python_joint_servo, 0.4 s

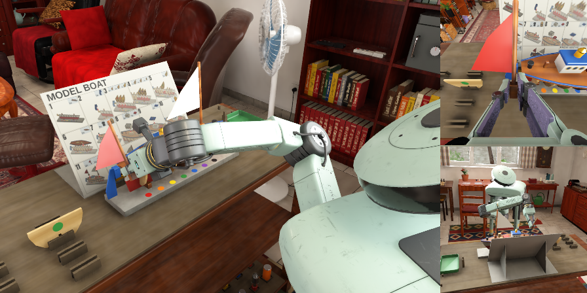R joints 21 114 -55 117 -103 96 75, 624 321 174, 72 32 -62, 41 -91 0, 14. Torso joints 421. Base. Camera -100 396 653, 80 -33 -51, -37 -93 2
arm.servo_j([0.371, 1.993, -0.964, 2.045, -1.799, 1.674, 1.303])
arm.gripper.move(0.014)
torso.move(0.421)
base.move(0.000, 0.000, 0.000)

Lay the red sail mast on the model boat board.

arm.servo_j([0.165, 1.995, -1.075, 1.790, -1.438, 1.818, 1.290])
arm.gripper.move(0.011)
